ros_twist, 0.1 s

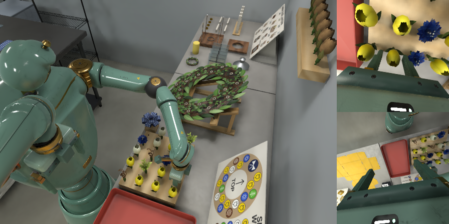R 307 -165 432, 0 0 -100, 0 100 0, 110. L 539 79 71, -6 1 -100, -1 100 1, 54. Base. Camera 662 -338 971, -24 62 -75, 94 35 -1

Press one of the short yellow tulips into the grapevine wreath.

right_twist: {linear: {x: 0.000, y: 0.000, z: 0.000}, angular: {x: 0.00, y: 0.00, z: 0.00}}
right_gripper: {position: 0.110}
left_twist: {linear: {x: -0.003, y: 0.002, z: -0.023}, angular: {x: 0.00, y: 0.00, z: 0.00}}
left_gripper: {position: 0.054}
cmd_vel: {linear: {x: 0.000, y: 0.000}, angular: {z: 0.00}}
